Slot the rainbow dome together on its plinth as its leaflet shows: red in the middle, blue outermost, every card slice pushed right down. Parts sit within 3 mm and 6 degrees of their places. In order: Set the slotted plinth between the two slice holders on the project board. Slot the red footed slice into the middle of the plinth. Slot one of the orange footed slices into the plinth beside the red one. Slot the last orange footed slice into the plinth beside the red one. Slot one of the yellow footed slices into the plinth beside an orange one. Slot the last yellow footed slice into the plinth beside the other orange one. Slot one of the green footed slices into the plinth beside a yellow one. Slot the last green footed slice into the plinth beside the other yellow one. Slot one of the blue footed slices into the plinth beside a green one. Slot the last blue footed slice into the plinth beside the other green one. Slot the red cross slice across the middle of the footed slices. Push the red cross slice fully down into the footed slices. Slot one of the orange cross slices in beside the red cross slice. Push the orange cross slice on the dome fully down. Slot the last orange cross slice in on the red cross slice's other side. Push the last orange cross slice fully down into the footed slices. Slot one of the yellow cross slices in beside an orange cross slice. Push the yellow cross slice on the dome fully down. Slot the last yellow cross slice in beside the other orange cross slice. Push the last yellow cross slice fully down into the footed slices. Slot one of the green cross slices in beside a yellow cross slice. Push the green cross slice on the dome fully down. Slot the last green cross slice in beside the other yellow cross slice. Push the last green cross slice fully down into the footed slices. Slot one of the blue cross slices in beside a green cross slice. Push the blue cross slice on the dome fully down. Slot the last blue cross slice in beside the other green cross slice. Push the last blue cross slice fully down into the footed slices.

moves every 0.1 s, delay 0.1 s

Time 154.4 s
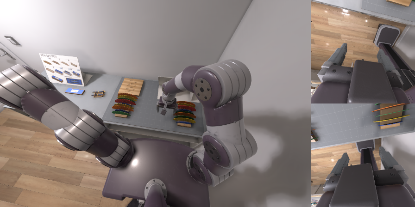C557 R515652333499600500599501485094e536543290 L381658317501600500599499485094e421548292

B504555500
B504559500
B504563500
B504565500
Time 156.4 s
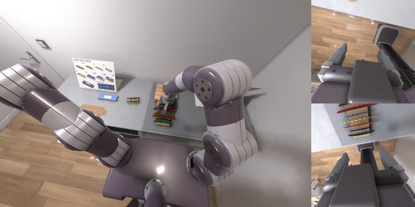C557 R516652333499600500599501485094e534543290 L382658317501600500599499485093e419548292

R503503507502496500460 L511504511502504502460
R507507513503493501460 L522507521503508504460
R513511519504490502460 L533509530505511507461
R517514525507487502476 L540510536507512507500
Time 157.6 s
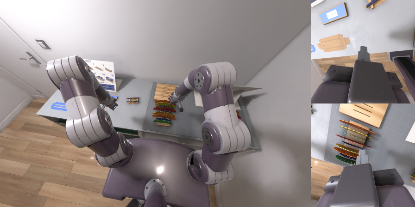C557 R533669362495594533592492537000e541554306 L421671354487594531580528447000e438552309

R521514531516484492500 L546510538511514502500
R522514531516485491500 L545510537511515502500
R522514530516486490500 L545510536511515501500
R521514530515487489500 L544509537511515501500
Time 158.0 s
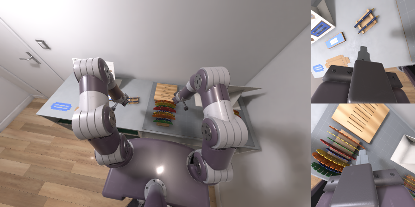C557 R541675376496586551580472553000e545563312 L439676370491588546567540437000e447559318

R520514530514488488500 L544509537511515501500
R520514530514488487500 L544510536510515502500
R519514529513489487500 L543510536510515502500
R518515529512491488500 L543509536510515503500
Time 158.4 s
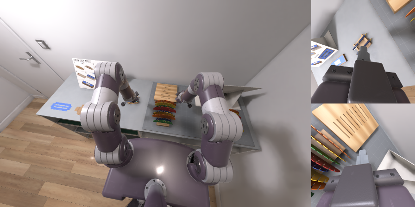C557 R549682389500575566562448559000e549574319 L457680386500581559552550431000e455568325

R517516529510493489500 L544509536511514503500
R515517528508494490500 L543509535511514503500
R514519528507495491500 L542510535510514503500
R512520528506497493500 L538513536509512503500
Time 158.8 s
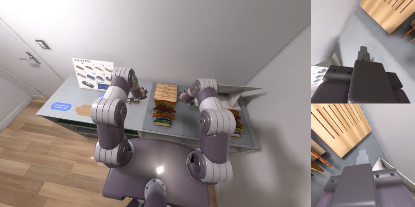C557 R555689400503567574548434557000e552588325 L473684399508573568537561430000e464579332

R509521526504498495500 L534518538508510503500
R506519523503498497500 L528523539506508503500
R504517518 L521526537505506502500
R503512512501500499500 L513524530
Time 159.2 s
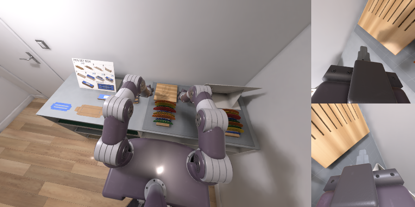C557 R560699412505562579540427555000e554603328 L489694418516566573522570432000e471594338

R501507508 L506519522502501500500
R500504504500500500500 L502512513501501500500
R500501502500499501500 L500506506501501499500
L500501502
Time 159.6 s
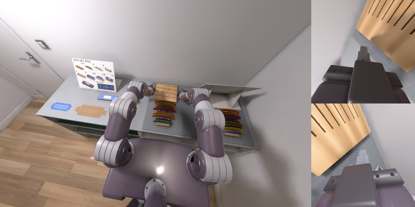C557 R560702415505562579540427555000e554609329 L492702426518565574520571433000e472609341

R500499499
hold
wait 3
R499498498 L499498498
hold
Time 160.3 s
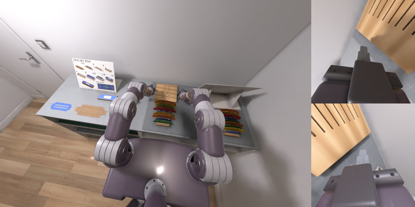C557 R560702416504562579540427555000e555610329 L492702427518564575521572433000e472610341

hold
L500498499
hold
R500500499 L501500499500501500500
R499505499 L501505498
R498511500501500500500 L502511498
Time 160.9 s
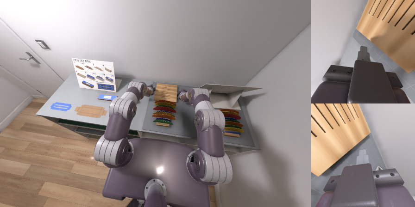C557 R560702416504562579540427555000e555610329 L492702426519564575520572433000e472610341

R497516500 L503517498
R497518501 L504519499
R495512501 L506514498
R493505500 L507507497
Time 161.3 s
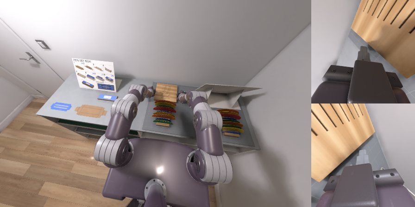C557 R559709416504561579540427555000e554617330 L493709426519564574520572433000e472617341

R493500500 L506501497
R494499499 L506499497
R494499500 L507499497
R492499500 L509499497
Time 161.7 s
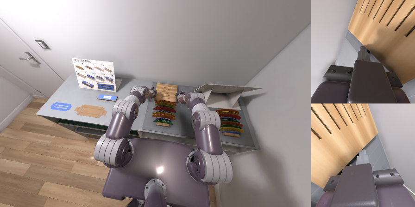C557 R557710417505561579540426554000e553619330 L495711426518564575520572433000e474619341

hold
hold
R492496500 L508496497
R493492500 L508492497
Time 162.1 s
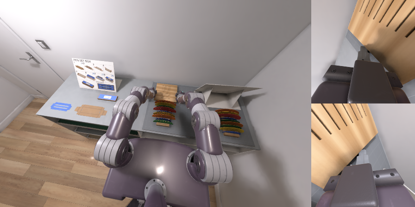C557 R557710417506561579540426554000e552619330 L495711426517564575521572434000e474619341

R493485499 L508485497
R493477498 L507477496
R492472497 L507472495
R492469496 L506470494
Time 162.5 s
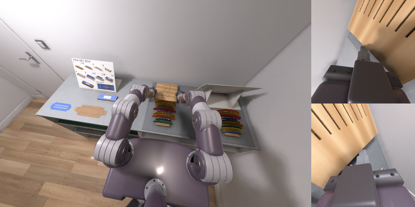C557 R557706415506562578540427555000e552613329 L495707425517565574520572433000e474614340

R492468496 L507468494
R492469496 L507468493
R492469494 L507469492
R492470492 L506470489
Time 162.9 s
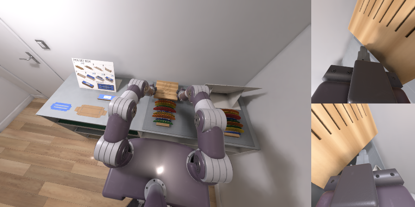C557 R557695413506562578540426555000e552601328 L494696423517565574520572433000e474602339

R491471488 L505471486
R490473484 L505473482
R490477480 L505478478
R490482477 L504482475500502498500
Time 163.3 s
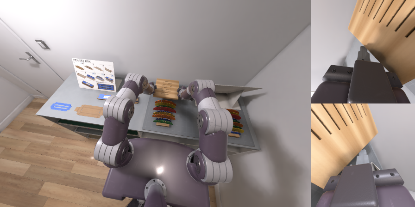C557 R556684408506562578540426555000e551589325 L494685417517565575520572433000e474590336

R489488475 L504487472
R489491473 L504491471
R489494472 L504495469
R488496471 L504496469
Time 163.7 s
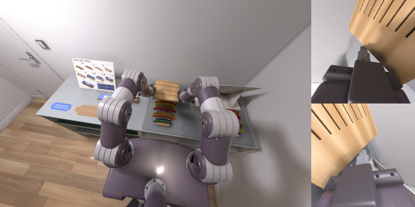C557 R555680397507562578540426554000e550581321 L492680407516565574520572433000e473582331

R488497471 L503497469
R488497471501497502500 L504497469
R489497472 L504497469
R488497472 L504497469
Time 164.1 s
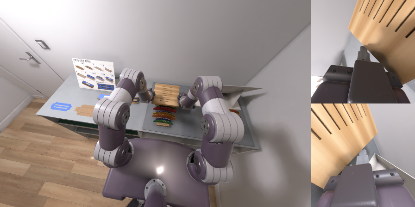C557 R553680385507562579540426554000e549578318 L490680394516565574520572433000e474578327

R488498471 L504497469
R488498471 L504497469
R488497471 L504497469
R488497472 L504498468
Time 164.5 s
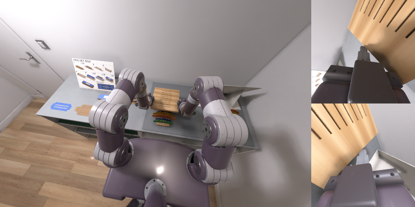C557 R551680372507562578540426554000e548576315 L488680382516565574520572433000e474575324

R488498472 L504498469
R488498472 L504498469500503497500
R488497472 L504497470
R489497473 L504497471
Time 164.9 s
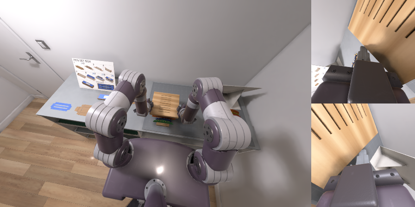C557 R550680360507562578540426554000e546575312 L487680369516565574520572433000e475574320

R489498477 L505497475
R490498482 L506498479e505501498
R491498489 L506498486
R491498494 L507498491
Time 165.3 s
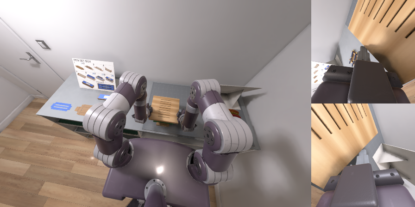C557 R548680350507562578540426555000e544576311 L485680360516565574520572433000e477574318

hold
hold
R492496501
hold
hold
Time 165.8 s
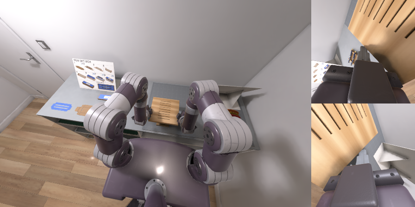C557 R548681347507562578540426555000e543577311 L485681357516565574520571433000e478575318

B500499500
B500498500
B500496500
B500495500
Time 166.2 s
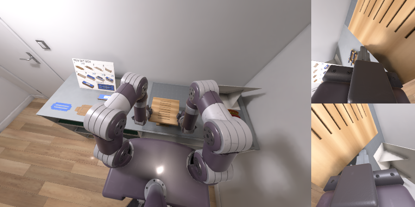C557 R548681347507562578540426555000e543577311 L485681357516565574520571433000e478575318

B500494500
B500493500
B500491500
B500490500
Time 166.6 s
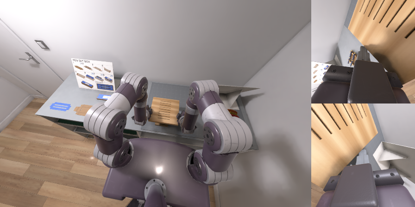C557 R548681347507562578540426555000e543577311 L485681357516565574520571433000e477575318

B500490500
B500490500
B500489499
B500489499
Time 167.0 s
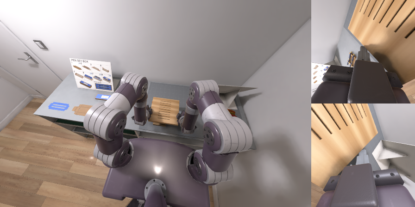C557 R548681347507562578540426555000e542577311 L485681357516565574520571433000e477575318

B500490500
B500491500
L507497499 B501491500
B501492500
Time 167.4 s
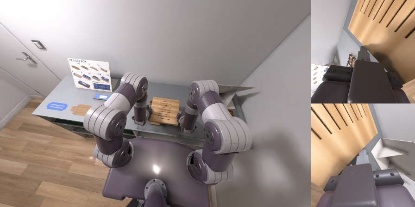C557 R548681347507562578540426555000e543577311 L485681357516565574520571433000e477575318

B500493500
B500494500
B500496500
B500497500
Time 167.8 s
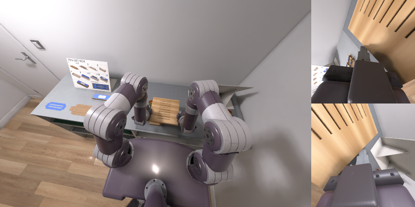C557 R548681347507562578540426555000e542577311 L485681357516565574520572433000e477575318

hold
hold
B500499500
B500497500
